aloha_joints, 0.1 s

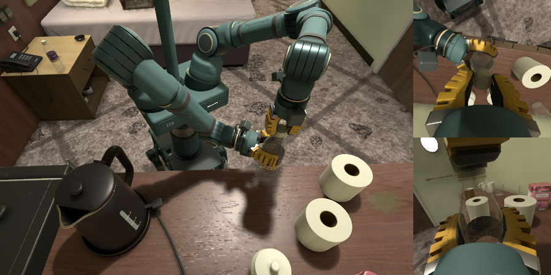R joints -3 46 11 125 156 65 -20, 584 54 1087, 79 61 0, 61 -79 0, 57. L joints 18 56 74 82 115 -98 -155, 575 48 1178, 1 0 -100, 52 85 0, 28. Torso joints 150. Camera 795 -311 1622, -53 32 -78, 54 84 -2
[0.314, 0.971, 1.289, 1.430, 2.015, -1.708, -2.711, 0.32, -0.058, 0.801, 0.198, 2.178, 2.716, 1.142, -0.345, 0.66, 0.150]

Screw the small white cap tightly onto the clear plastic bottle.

[0.315, 0.976, 1.291, 1.434, 2.016, -1.707, -2.728, 0.62, -0.053, 0.803, 0.199, 2.166, 2.688, 1.124, -0.329, 0.56, 0.150]
